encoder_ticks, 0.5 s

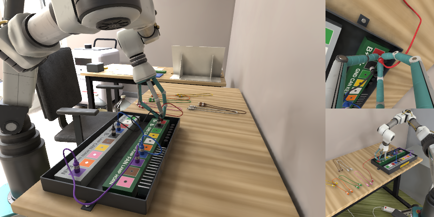R joints 143 62 -124 129 -100 85 -75, 497 -290 60, 29 -25 -92, 69 -61 39, 7, tips 0 -9 197, 9 6 198, -9 7 199. Torso joints 151. Base. Camera 187 -887 346, 44 82 -36, 89 -46 2
3676,2756,636,3518,911,3015,1196,7,0,-9,197,9,6,198,-9,7,199,151,0,0,2048

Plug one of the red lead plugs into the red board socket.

3677,2770,642,3495,946,3013,1157,22,0,-18,200,16,9,199,-16,9,200,150,0,0,2048
